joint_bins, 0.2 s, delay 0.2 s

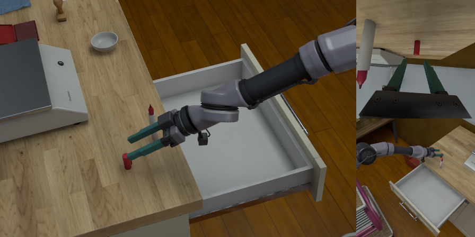R joints -98 75 -21 49 -22 -4 46, 237 895 981, 10 88 -47, -99 11 0, 46. Camera -764 856 2034, 71 -6 -70, -15 -99 -7

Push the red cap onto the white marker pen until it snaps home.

128 128 128 128 128 128 128 145
